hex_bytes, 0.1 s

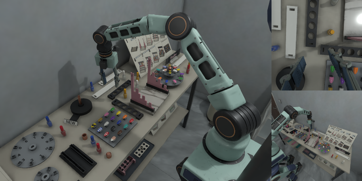R -137 652 834, 3 100 8, 95 -1 -31, 60. Base. Camera 796, 0 65 76, 100 0 0

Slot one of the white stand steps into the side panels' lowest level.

80080080080080080090B86873A829
